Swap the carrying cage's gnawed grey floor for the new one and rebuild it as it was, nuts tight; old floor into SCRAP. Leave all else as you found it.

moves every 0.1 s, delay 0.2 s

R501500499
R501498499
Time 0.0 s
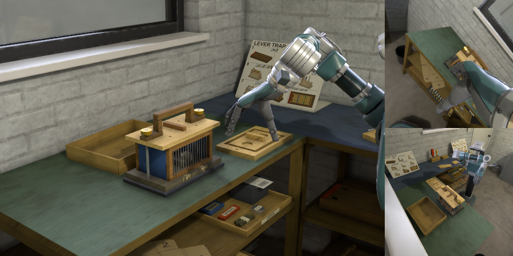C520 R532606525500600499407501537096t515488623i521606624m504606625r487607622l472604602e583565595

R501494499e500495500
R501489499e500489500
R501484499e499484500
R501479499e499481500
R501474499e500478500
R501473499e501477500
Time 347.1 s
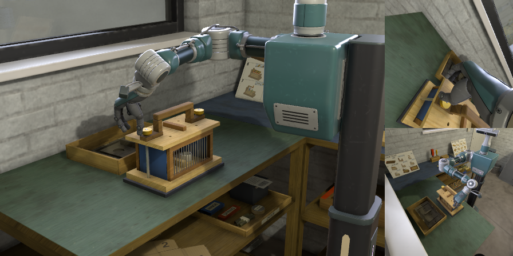C520 R453617573512598517418500558035t521523624i523573626m506573626r490540566l479539560e518564619

R517500504t493496500e508498510
R517501497t496494501e505499507
R514501491t499493501
R510500487t501494501
R508500481t503494501
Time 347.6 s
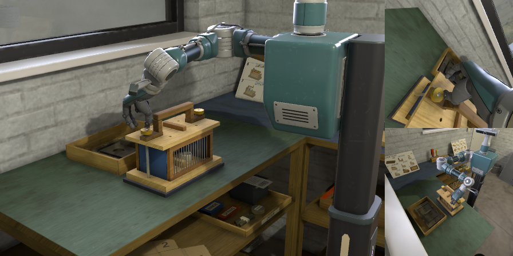C520 R460617577512598517418500557032t510526623i523573626m506573626r490540566l479539560e522563623

R508499477t504496501
R506499482t506498501
Rt503500500
Rt502502500
hold
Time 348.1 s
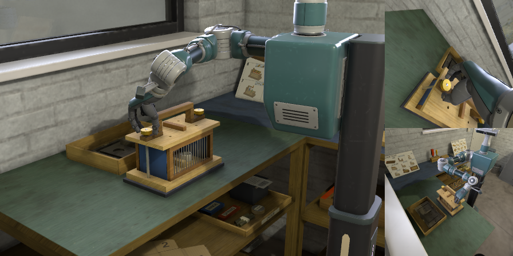C520 R463617569512598518418500557040t514518625i523573626m506573626r490540566l479539560e518564619

hold
R498500499t500501500
R496500499
R494500499
R494499499
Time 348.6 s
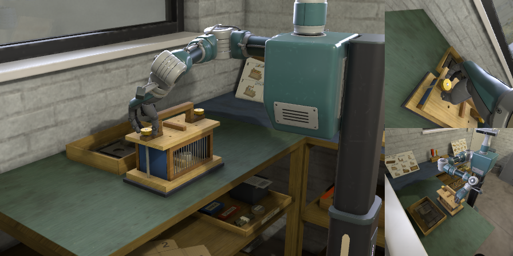C520 R463617569512598517418500557037t515520625i523573626m506573626r490540566l479539560e518564619

R494499498
R494499498
R494500497
R494500497t500504499
R494500497t500506499
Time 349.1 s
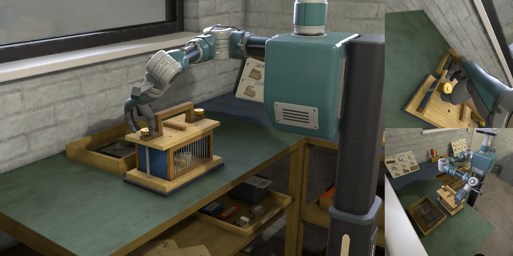C520 R460617569512598517418500557041t515517625i523573626m506573626r490540566l479539560e517564618

R494500499
R494499500t500508499
R494499501
R494500502t499509499
R495500503t499509499
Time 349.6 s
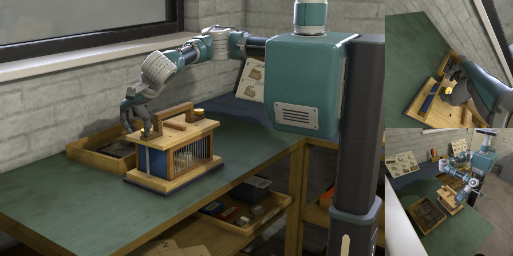C520 R457617568512598517418500557041t516517625i523573626m506573626r490540566l479539560e516564616

R496500504t498508499
R497499505t497506499
R497499505t496504499
R498499505t495502499e501497503
R498500505t495500500e502495502
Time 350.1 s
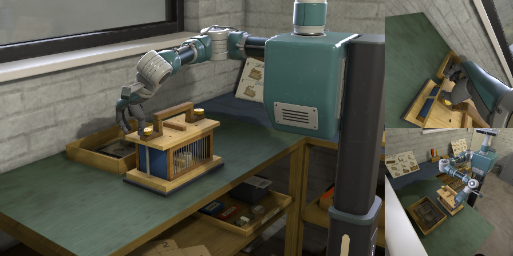C520 R454617570512598517418500557033t518525624i523573626m506573626r490540566l479539560e516564616

R500500506t495499500e502498505
R501500507t494498500
R502500507t494496500
R502500506t494495500
R503500505t496494501
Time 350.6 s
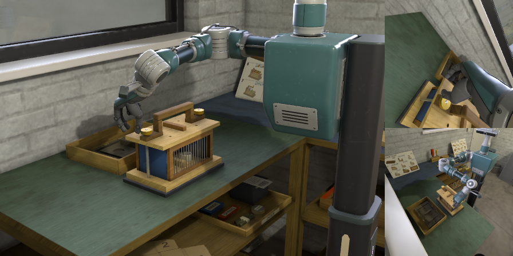C520 R452617573512598517418500558032t516526624i523573626m506573626r490540566l479539560e517563618

R504500505t496494501
R506500505t497493501
R506500504
R507501504t498492501
R507501503t498491501
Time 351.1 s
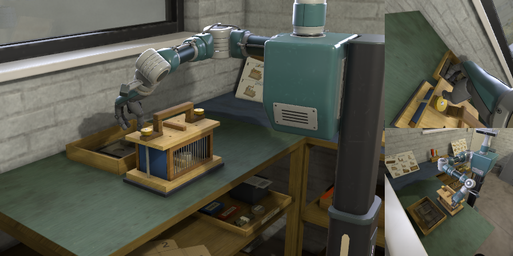C520 R453617576512598517418500558033t514525624i523573626m506573626r490540566l479539560e519563620

R508501502t499491500
R508501500t500491500
R508501500
R508501499t501492501
R508501498t502493501
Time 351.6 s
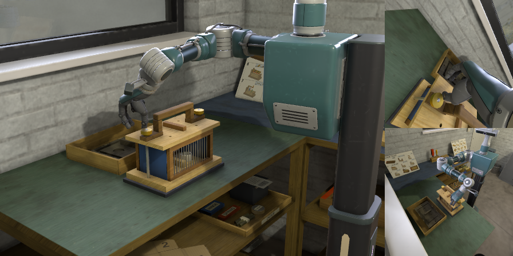C520 R456617578512598517418499558036t512521624i523573626m506573626r490540566l479539560e521563622

R507501496t503494501
R507501496t504496500
R507501495t504497500
R507501495t504498500
R506500495t504500500
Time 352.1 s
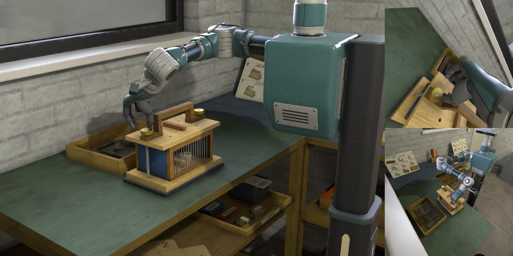C520 R459617578512598517418500557041t513517624i523573626m506573626r490540566l479539560e522564623

R505500494
R505500493t504501500
R504500493
R503500493t504502501
R502500492
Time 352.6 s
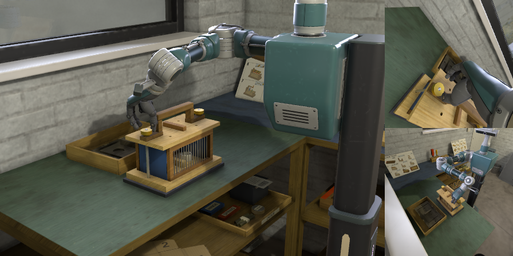C520 R462617576512598517418500557040t515518624i523573626m506573626r490540566l479539560e522564623

R501500492t503503500
R500499492e496498497
R500499493t502504500e497498497
R500499493t502504500e497499497
R501500493e496500498
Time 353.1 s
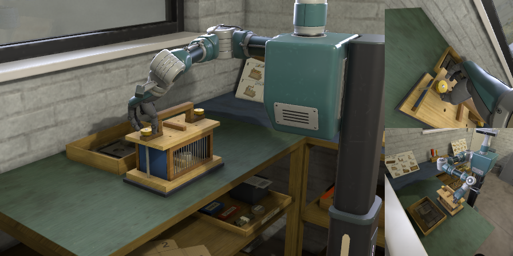C520 R462617573512598517418500557040t516518625i523573626m506573626r490540566l479539560e520564622

R501500492t501504499
R502500492t501504499
R502499493
hold
Rt499499500
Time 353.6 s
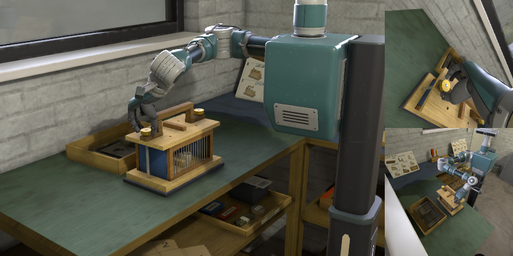C520 R463617570512598518418500557036t517522624i523573626m506573626r490540566l479539560e519564619

hold
Rt498498501
hold
Rt499499500
R501500498
hold
hold
R500500498
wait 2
R499500499
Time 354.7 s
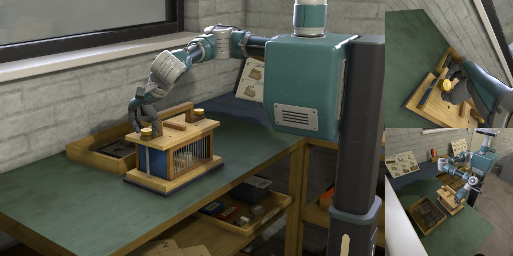C520 R463617569512598517418500557038t515520624i523573626m506573626r490540566l479539560e518564619

R497500499
R495500499
R494500498
R494500498
R494500497t500501500
R494499497
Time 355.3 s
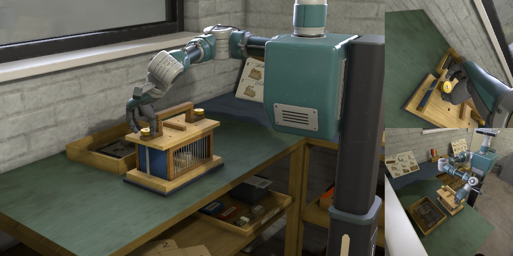C520 R461617569512598517418500557039t515519624i523573626m506573626r490540566l479539560e518564618

R494499497t501504500
R494499498
R494500498t501506500
R494500499t501507499
R495500501t500508499
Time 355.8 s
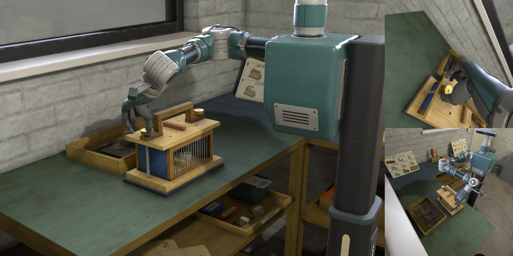C520 R458617568512598517418500557041t515517625i523573626m506573626r490540566l479539560e516564617

R495500502
R494499502t499507499
R495499503
R496500505t497506499
R497500506
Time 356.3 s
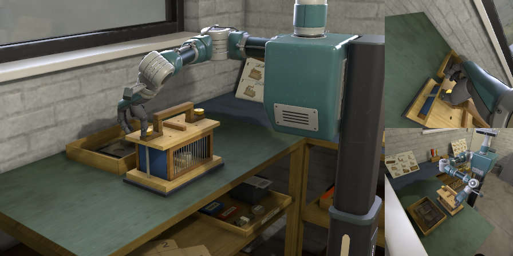C520 R455617568512598517418500557038t517520625i523573626m506573626r490540566l479539560e516564616

R498500506t496502499
R498499505t495500499
R499499505
R500500506t495498500
R502500507t494497501
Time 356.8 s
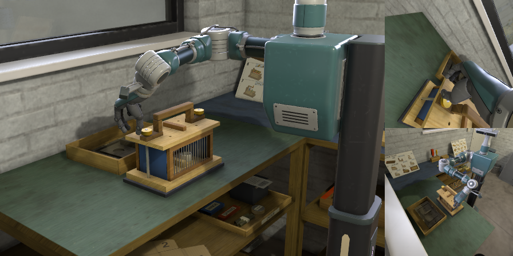C520 R453617571512598517418500557033t517525623i523573626m506573626r490540566l479539560e516564616

R502500507
R503500506t494495501
R504500506t494494500
R505500505t494494500e504498506
R506500505t494493500e505497505
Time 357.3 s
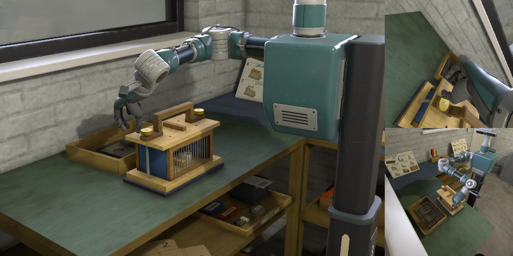C520 R452617574512598517418500558033t516525624i523573626m506573626r490540566l479539560e518564619

R507500505t495492500
R508501504t495491501
R508501503t495490501
R509501502t496489501
R510501501t497488501
